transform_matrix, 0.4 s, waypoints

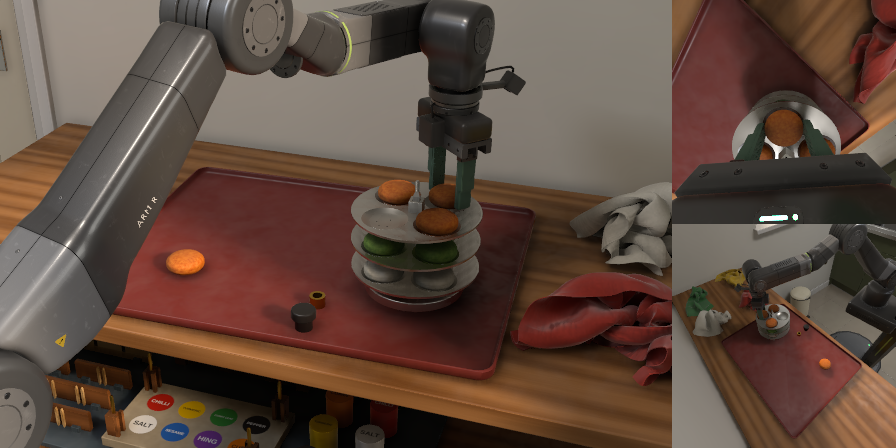R 409 624 147, -1 0 -100, 64 -77 0, 53. Base. Camera 502 -521 702, -19 86 -47, 98 21 -1
matrix: 0.770 0.638 -0.007 0.409 0.638 -0.770 0.000 0.624 -0.005 -0.004 -1.000 0.147; gripper: 0.053
base: 0.000 0.000 0.000

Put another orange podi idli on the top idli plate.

matrix: 0.768 0.641 0.007 0.407 0.641 -0.768 -0.004 0.624 0.003 0.007 -1.000 0.147; gripper: 0.051
base: -0.001 0.000 0.000
